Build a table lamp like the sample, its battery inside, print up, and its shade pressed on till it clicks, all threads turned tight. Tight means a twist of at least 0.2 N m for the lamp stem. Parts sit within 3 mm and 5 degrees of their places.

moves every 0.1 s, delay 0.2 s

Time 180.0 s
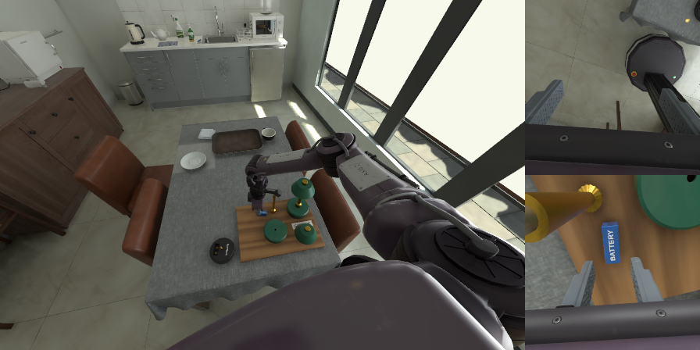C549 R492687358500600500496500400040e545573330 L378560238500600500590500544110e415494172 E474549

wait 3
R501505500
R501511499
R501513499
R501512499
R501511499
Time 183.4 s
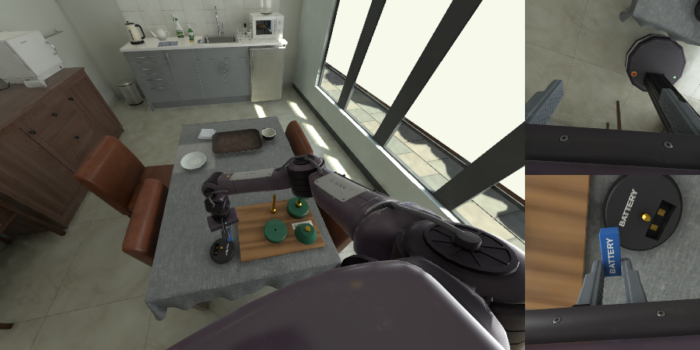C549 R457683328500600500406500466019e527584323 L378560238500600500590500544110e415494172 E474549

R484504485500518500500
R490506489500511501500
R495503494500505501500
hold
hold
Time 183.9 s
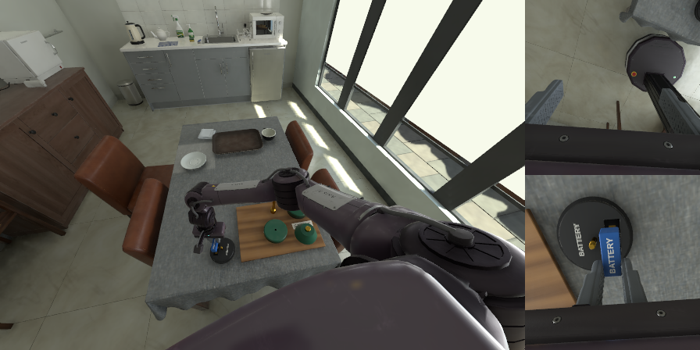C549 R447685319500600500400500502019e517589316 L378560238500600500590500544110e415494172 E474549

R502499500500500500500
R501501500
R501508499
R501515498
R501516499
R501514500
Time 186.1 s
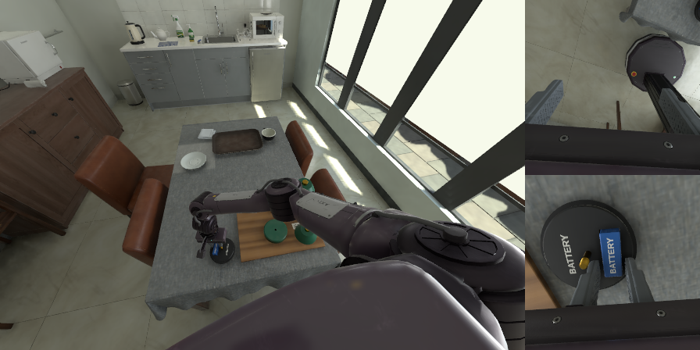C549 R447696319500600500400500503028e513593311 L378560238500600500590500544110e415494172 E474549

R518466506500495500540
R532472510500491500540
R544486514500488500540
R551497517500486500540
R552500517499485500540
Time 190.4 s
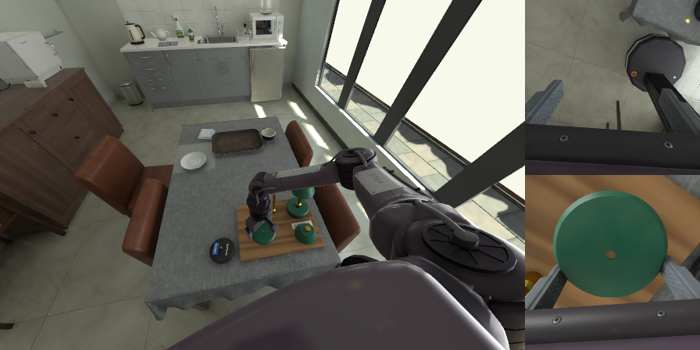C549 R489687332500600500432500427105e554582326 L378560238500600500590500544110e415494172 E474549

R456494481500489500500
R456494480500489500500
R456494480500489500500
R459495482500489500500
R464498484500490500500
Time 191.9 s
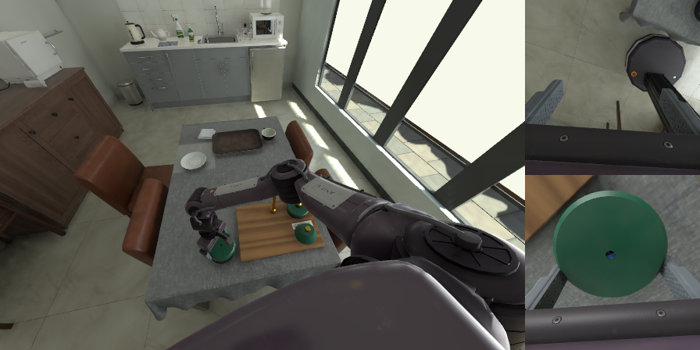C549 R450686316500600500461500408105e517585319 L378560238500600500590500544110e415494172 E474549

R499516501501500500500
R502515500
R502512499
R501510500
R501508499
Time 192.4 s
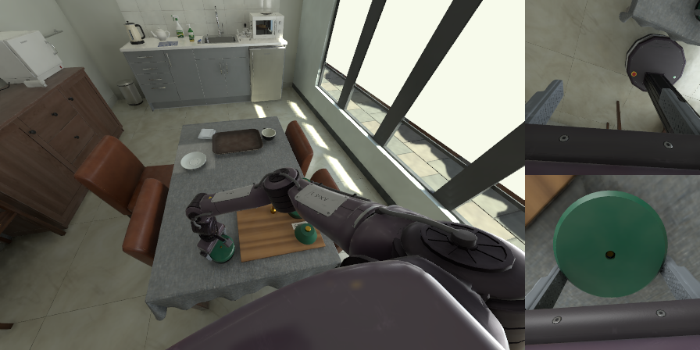C549 R448695317500600500461501408105e512588314 L378560238500600500590500544110e415494172 E474549

R501504499
hold
hold
R502500500500500500510
hold
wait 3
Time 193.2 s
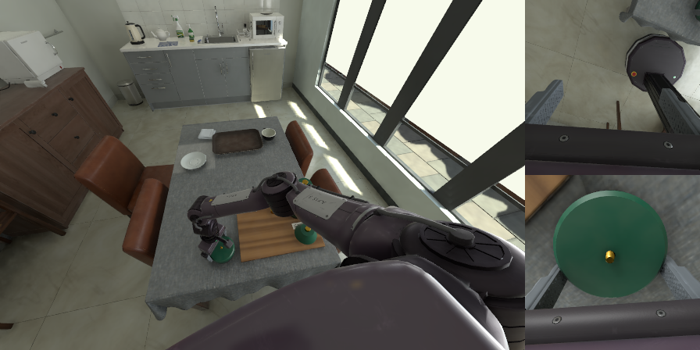C549 R448698317500600500461500408105e511590313 L378560238500600500590500544110e415494172 E474549

hold
R501497499
R501488499
R502478501500500500460
R509468505500498500460
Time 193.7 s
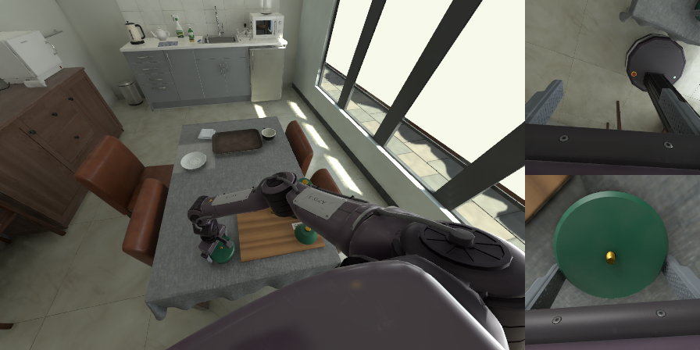C549 R448697317501600500461500408110e512589314 L378560238500600500590500544110e415494172 E474549

R518464511500496500460
R529469519500494500500
R536477524500493500500e533481521
R539480526500492500460e534480519
R539480526499491500460
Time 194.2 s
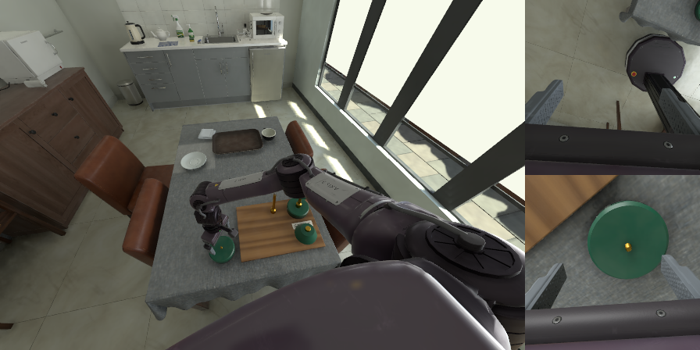C549 R455682322500600501466501406102e522581323 L378560238500600500590500544110e415494172 E474549

R539481526499491500463
R538481526500491500500
R538481526500491500500
R539481526500491500500
R539481527500492499500
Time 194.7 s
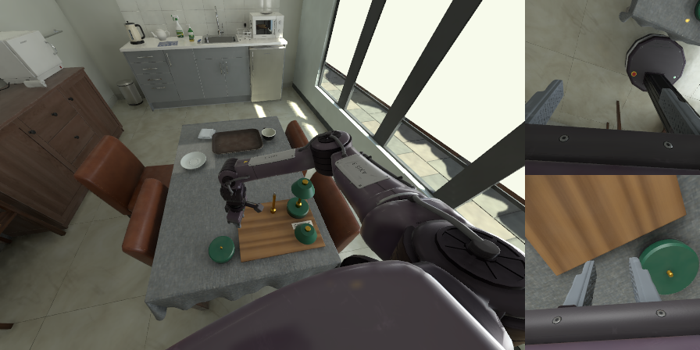C549 R475671337500600501482501402036e542571331 L378560238500600500590500544110e415494172 E474549

R538480527500492499500
R538480526500491500500
R538481525499491500500
R535483523499492500500
R531485521500494500500
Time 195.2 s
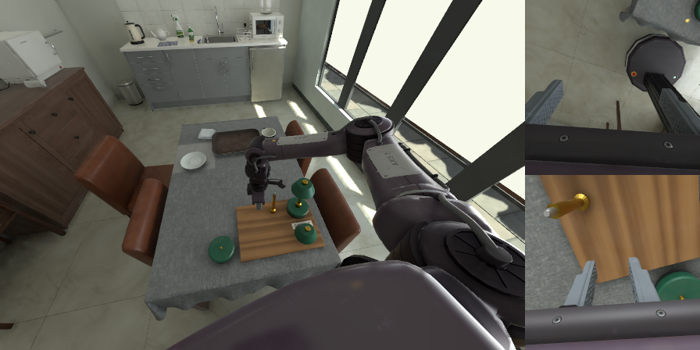C549 R498660353500600500500500400036e564560331 L378560238500600500590500544110e415494172 E474549

R523489515500495500500
R515492510500497500500
R508496504
hold
R500499499
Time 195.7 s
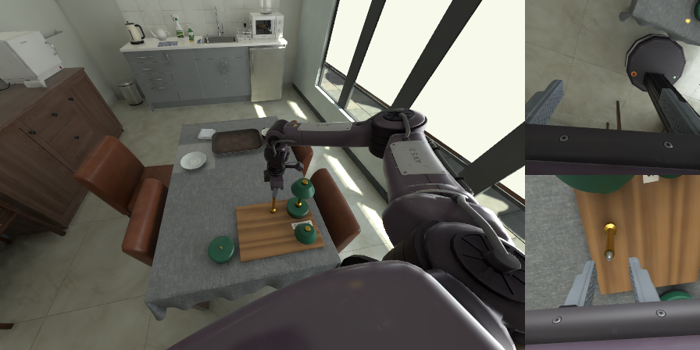C549 R510654361500600500510500400036e570557329 L378560238500600500590500544110e414494172 E474549

hold
hold
hold
R500510499
R500520499
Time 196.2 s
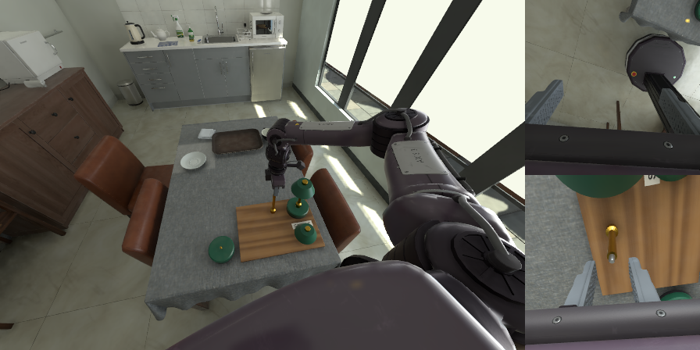C549 R511653362500600500510500400036e571557329 L378560238500600500590500544110e415494172 E474549

R500527499
R500529500
R501530499
R501529499501500500500
R501524499
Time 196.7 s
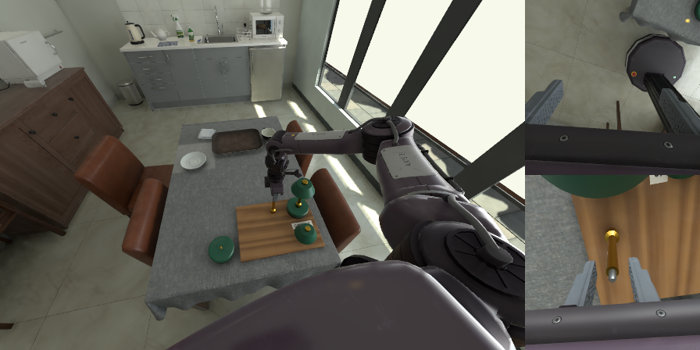C549 R510666362500600499510500400036e568562329 L378560238500600500590500544110e415494172 E474549

R501517499
R501509499
hold
hold
hold
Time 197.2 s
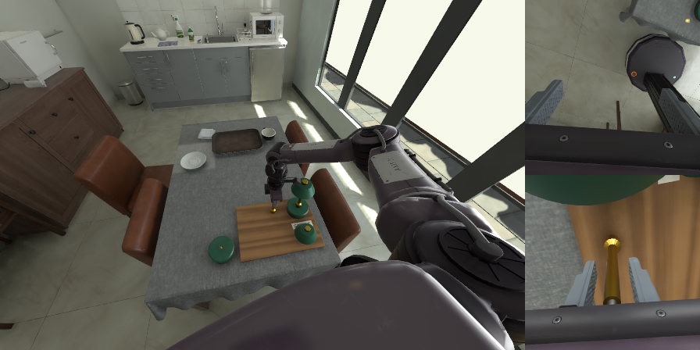C549 R511676362500600500510500400036e564567329 L378560238500600500590500544110e415494172 E474549

R501499499500500500464
hold
hold
hold
hold
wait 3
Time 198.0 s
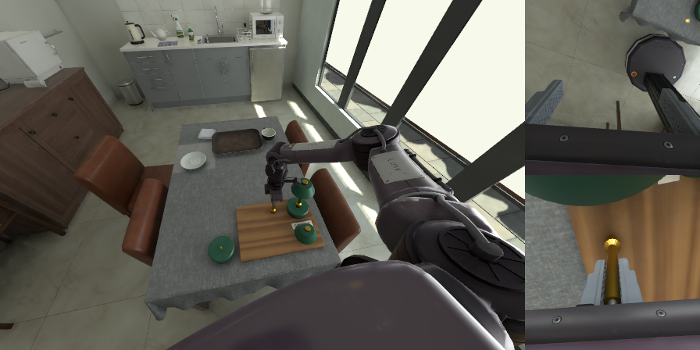C549 R511676362500600500510500400013e564567329 L378560238500600500590500544110e415494172 E474549

R500493499
R500483499
R495474496500497500500e501487502
R486470488500491500500e496484504
R475474479500484500500
R467485473500478500500
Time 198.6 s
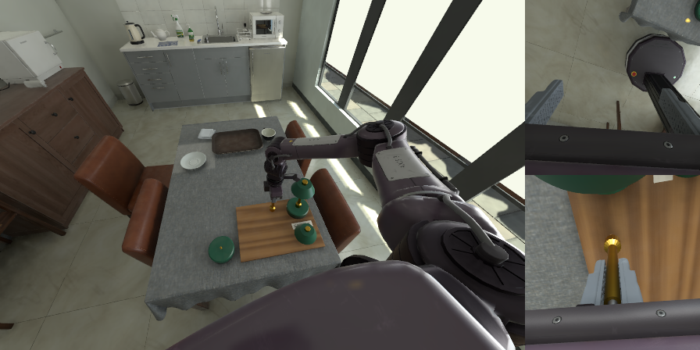C549 R509668361500600500513500401013e566564329 L378560238500600500590500544110e414494171 E474549

R462493470500475500500
R461496469500475499500
R461495469500475500500
R462494469500475500500
R462494469500475500500
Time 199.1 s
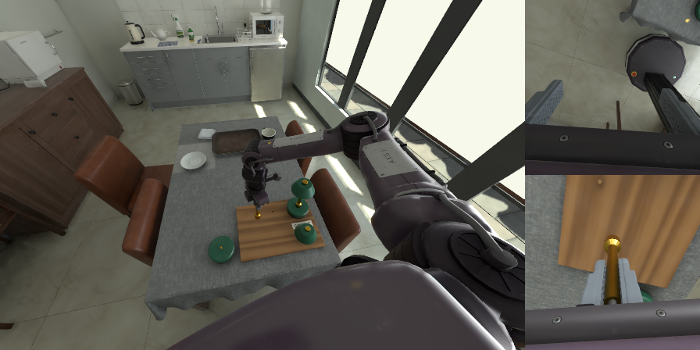C549 R489662346501600500554500416013e556560332 L378560238500600500590500544110e415494172 E474549

R462495468499475501500
R462495468499475501500
R462495469500474500500
R464497472500475500500
R470500475500478500500
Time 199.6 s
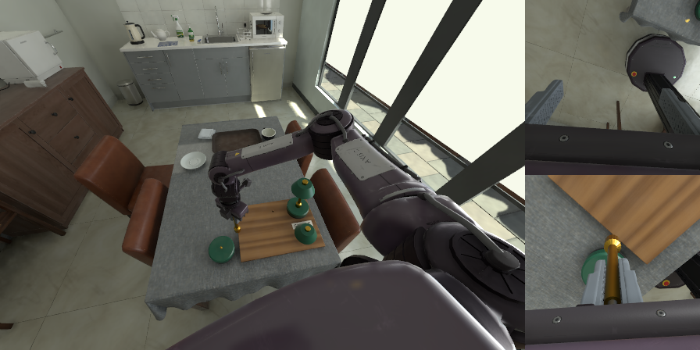C549 R468660329500600500587500451013e537560332 L378560238500600500590500544110e415494172 E474549

R477502481500482501500
R485504487500489501500
R493504493500495500500
R498502497500498500500
hold
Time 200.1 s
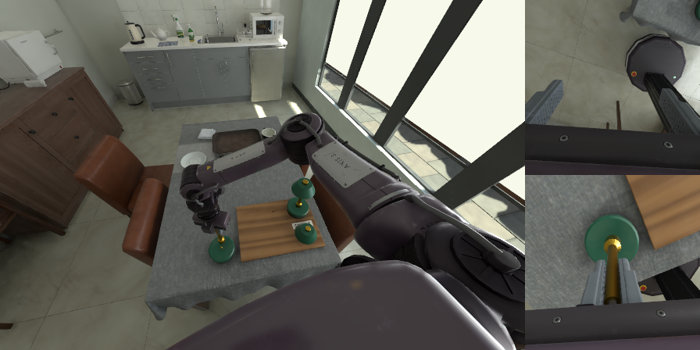C549 R454661318500600500598500482013e520560328 L378560238500600500590500544110e415494172 E474549

R502499499
hold
R501501497
R500507493
R500511491
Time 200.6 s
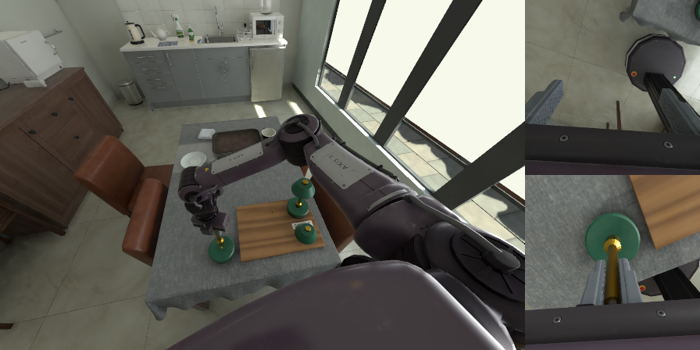C549 R454662318500600500598500483013e520560328 L378560238500600500590500544110e415494172 E474549

R500511493
R501510496
R502509498
R502506499
hold
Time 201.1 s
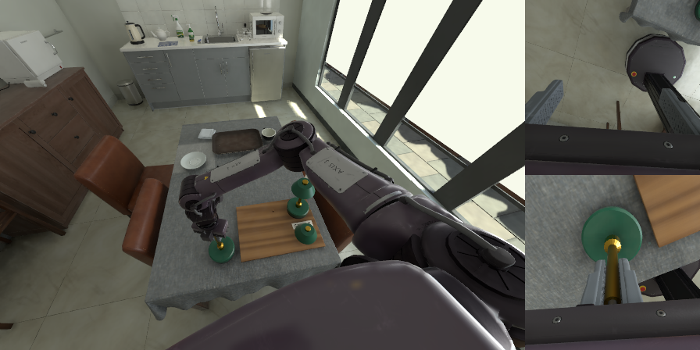C549 R454668315500600500598500483013e518563327 L378560238500600500590500544110e415494172 E474549

hold
hold
R502501499500522500500
R502501499500545500500
R502501499500553500500
R502501499500554500500
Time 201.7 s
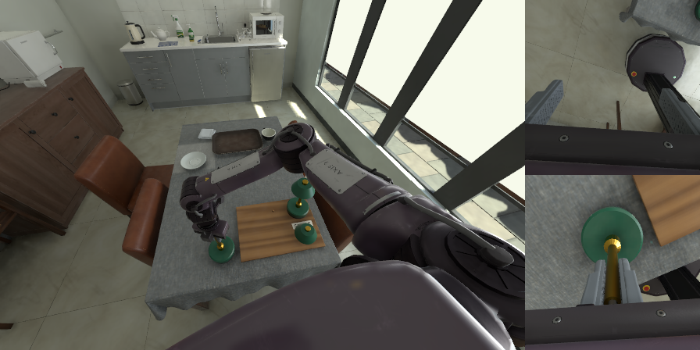C549 R453668315500600500595500470013e518565326 L378560238500600500590500544110e415494172 E474549

R502501499500554500500
R502501499500554500500
R502501499500554500500e501506498
R502501499500554500500e499501499
R501501499500554500500e498500499
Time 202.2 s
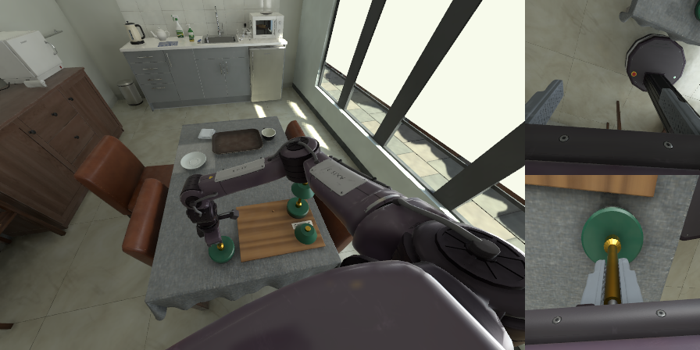C549 R453668315500600500515500401013e522574326 L378560238500600500590500544110e415494172 E474549

R501501499500554500500e499503499
R501501499500553500500e499502499
R502501499500553500500e499499500
R501501500500554500500e499501499
R501501500500554500500e498501499
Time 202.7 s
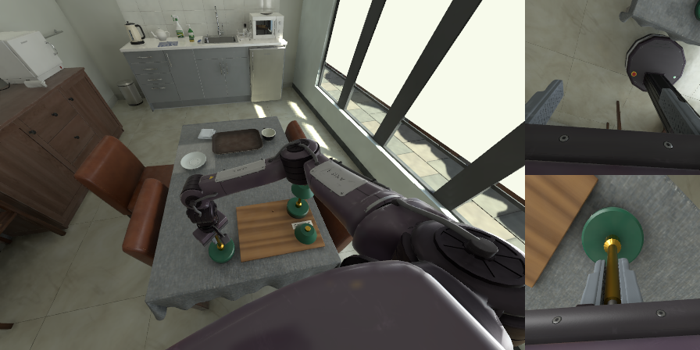C549 R453669315500600500431500427013e521574326 L378560238500600500590500544110e415494172 E474549

R501501499500554500500e499502499
R501501500500553500500e498501499
R501501500500553500500e499501499
R502501500500554500500e498501499
R502501500500554500500e498499500
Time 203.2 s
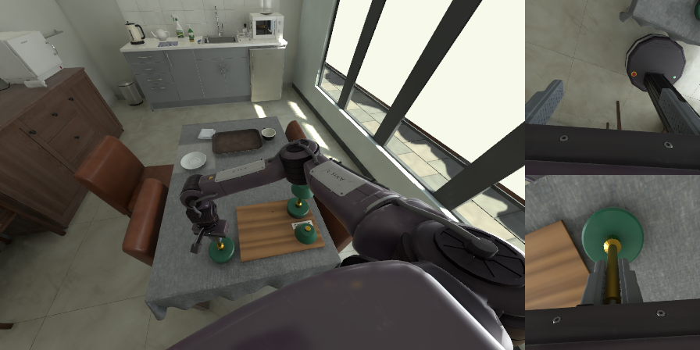C549 R453669315500600500404500530013e521574325 L378560239500600500590500544110e415494172 E474549

R502501500500554500500e498501499
R502501500500554500500e498502499
R502501500500554500500e499502499
R502501500500553500500e498500499
R502501500500553500500e498500499
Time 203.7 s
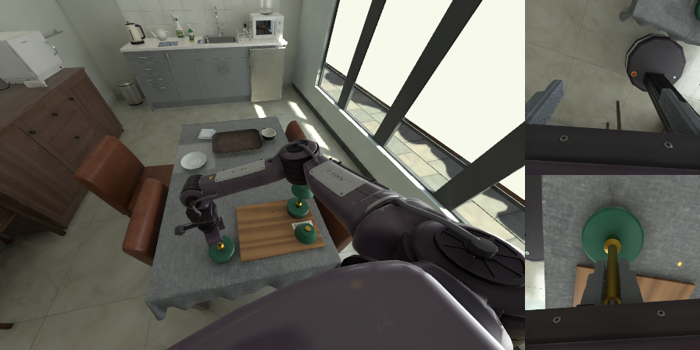C549 R453669315500600500466500594013e521574326 L378560238500600500590500544110e415494172 E474549

R502501500500554500500e497501499
R502501500500554500500
R502501500500553500500e502511497
R502501500500550500500
R502501499500532500500
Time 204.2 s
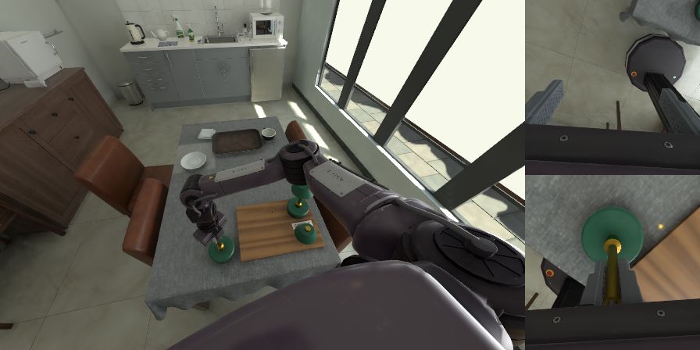C549 R453669315500600500569500572013e522576325 L378560238500600500590500544110e415494172 E474549

hold
hold
hold
R502501499500500500511
hold
hold
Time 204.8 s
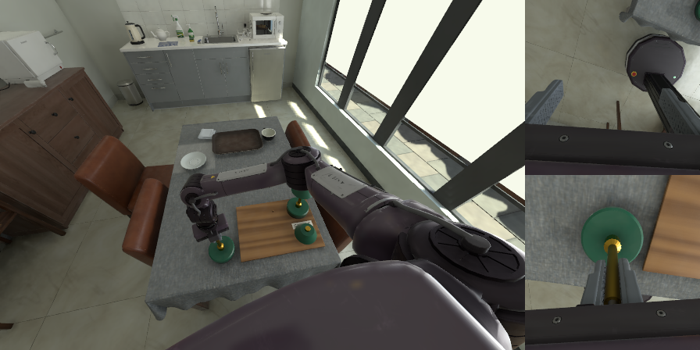C549 R453669315500600500591500541013e523578324 L378560238500600500590500544110e415494172 E474549

hold
hold
hold
R501499499500488500500
R501499499500466500500
R501499500500451500500e494485503
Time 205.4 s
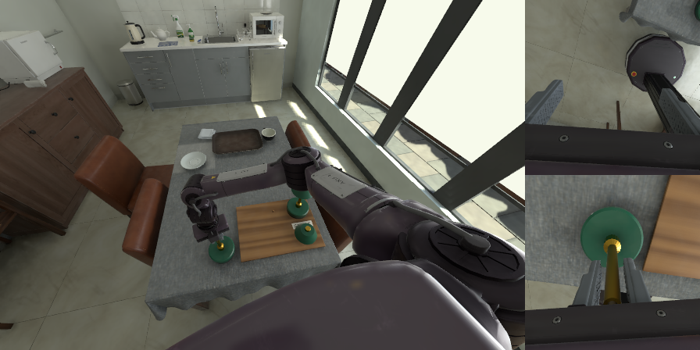C549 R453669315500600500590500544024e523578324 L378560238500600500590500544110e415494172 E474549

R501499500500447500500
R501499500500447500500
R501499499500447500500
R501499499500447501500e493484502
R502499499500447500500
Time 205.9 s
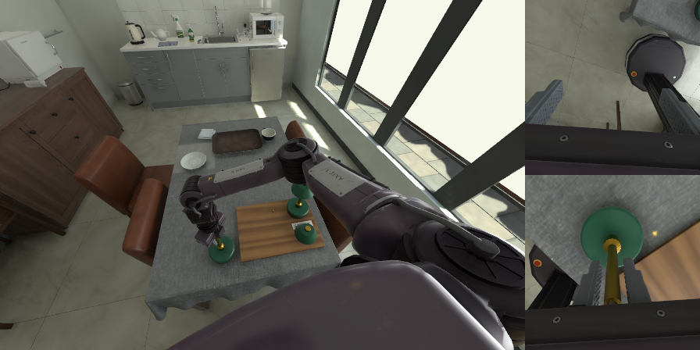C549 R453669315501600500529500596024e520572325 L378560238500600500590500544110e415494172 E474549

R502499499500447500500
R501500499500447500500
R501500500500447500500e489482498
R502499499500447500500
R502499499500447500500
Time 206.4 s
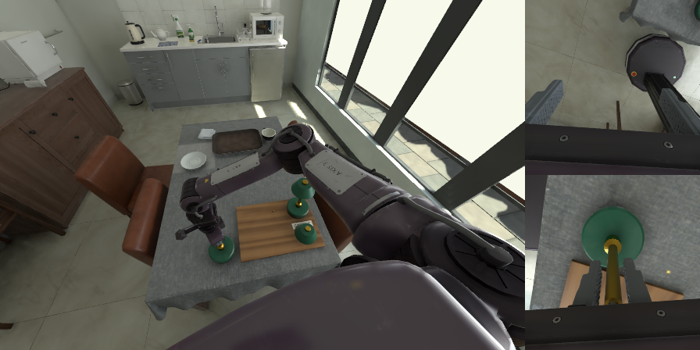C549 R453670314500600500427500568024e516562326 L378560238500600500590500544110e415494172 E474549

R502499499500447500500
R501499500500446501500e489481496
R502499500500446501500
R502499500500447500500
R501499500500448500500e494493497
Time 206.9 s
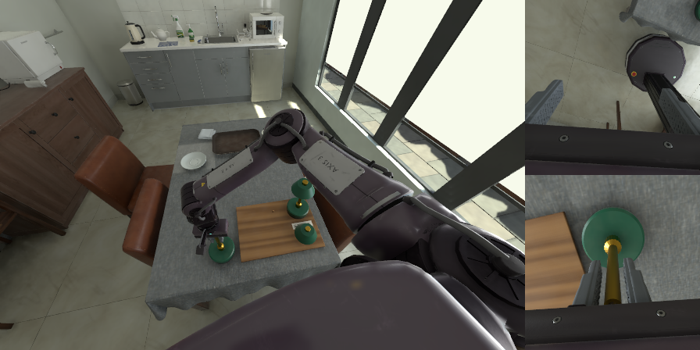C549 R453669314500600500404500473024e511552324 L378560238500600500590500544110e415494172 E474549

R501499500500447500500e499501500
R502500500500447500500e501504501
R502500500500447500500e499501500
R501499500500447500500e497498499
R501499500500446500500e498500499
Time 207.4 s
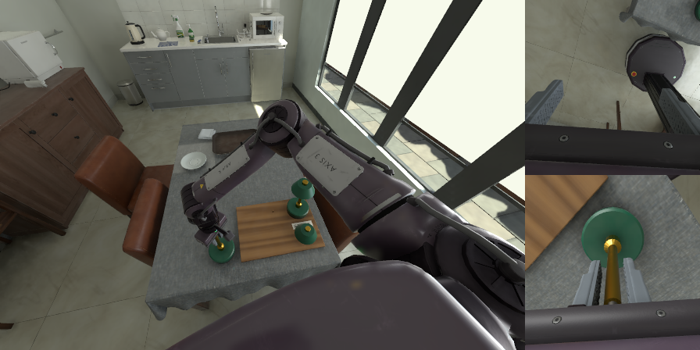C549 R454670315500600500462500408024e510551324 L378560238500600500590500544110e415494172 E474549

R501499499500446500500e500502501
R501499499500447500500e501504501
R501499500500447500500e499503499
R501500500500447500500e497499499
R501500500500447500500
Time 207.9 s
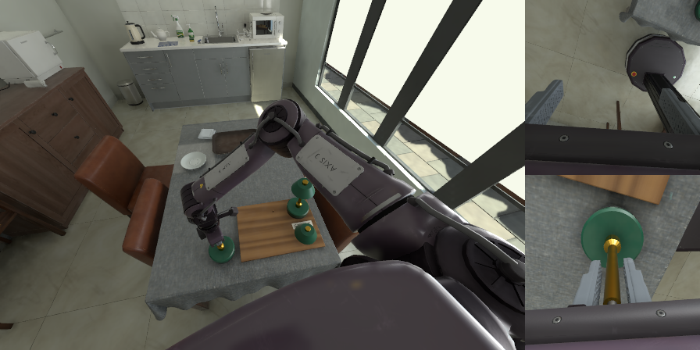C549 R454669315500600500558500419024e509550324 L378560238500600500590500544110e415494172 E474549

R501499499500459500500
R501499499500480500500
hold
hold
R501499500500500500476
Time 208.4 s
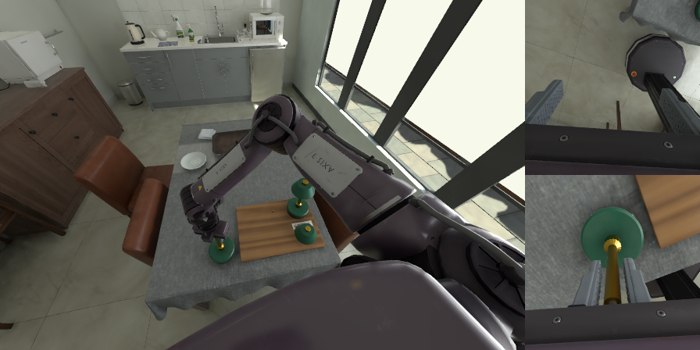C549 R454670315500600500599500484024e507547322 L378560238500600500590500544110e415494172 E474549

hold
hold
hold
hold
hold
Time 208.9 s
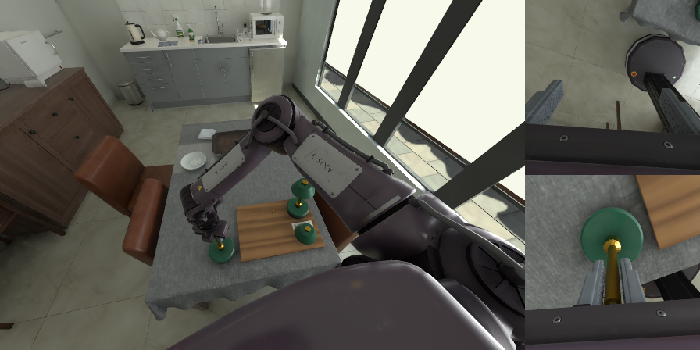C549 R453670315500600500599500484014e507547322 L378560238500600500590500544110e415494172 E474549

R502499499500512500500
R502499499500533500500
R502499499500547500500
R502499499500550500500
R502499499500551500500
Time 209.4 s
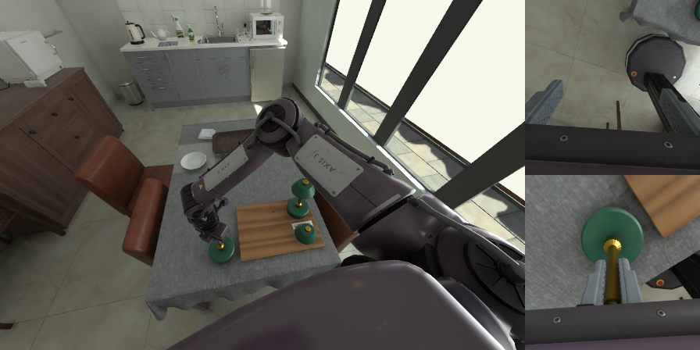C549 R454670315500600500588500453013e509549323 L378560238500600500590500544110e415494172 E474549

R502499499500551500500
R501499499500551500500
R501499499500551500500
R501499499500551500500
R501499499500551500500
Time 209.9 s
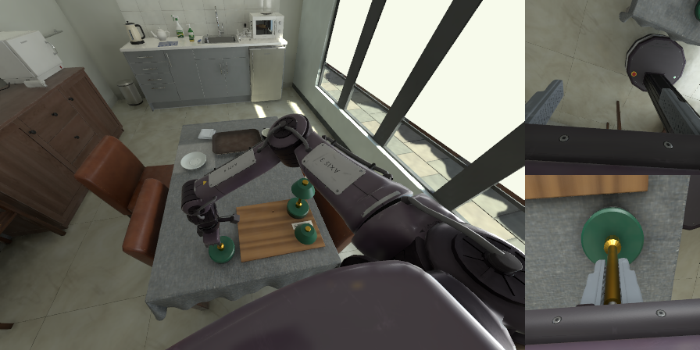C549 R454670314500600500501500400013e515561326 L378560238500600500590500544110e415494172 E474549

R501499499500551500500
R501499499500551500500
R501499499500551500500
R501499499500551500500
R501499500500551500500e504512498
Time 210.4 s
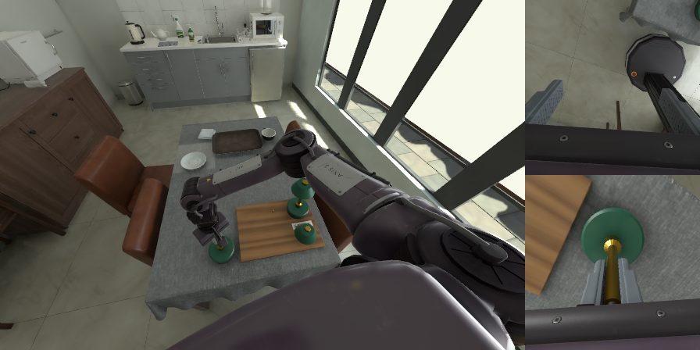C549 R454670314500600500418500443013e520570326 L378560238500600500590500544110e415494172 E474549

R501499500500551500500
R501499500501551500500e502508498
R501499500501551500500e499502499
R501499500500551500500e497497500
R501499500501551500500
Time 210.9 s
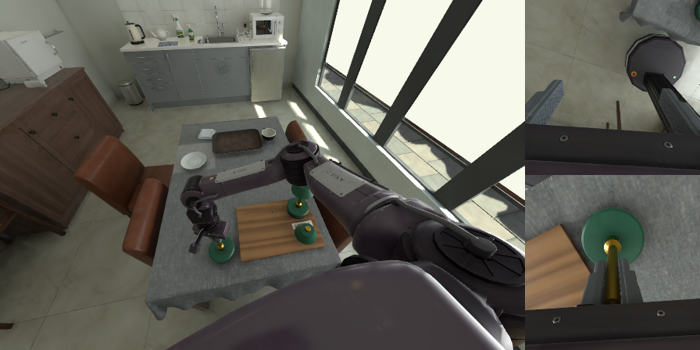C549 R453670314500600500404500526013e522575325 L378560238500600500590500544110e415494172 E474549

R502499500501551500500e498501499
R502499500500551500500e498498500
R502499500500551500500e496497500
R502499500500551500500e498501499
R502499500500551500500e497500499
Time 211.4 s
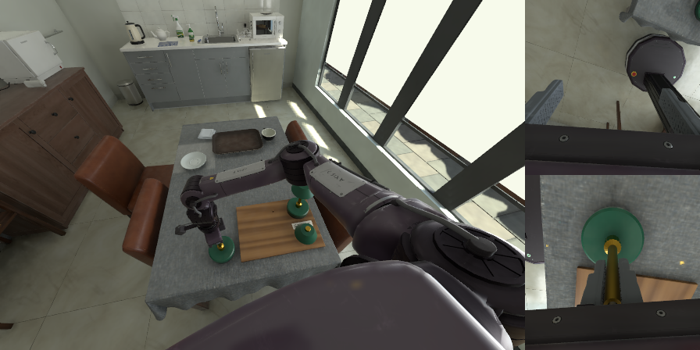C549 R453670314500600500468500595013e522575325 L378560238500600500590500544110e415494172 E474549

R502499499500551500500e496500499
R502499499500551500500e497500499
R502499499500551500500
R502499499500551500500
R502499499500551500500e501511497
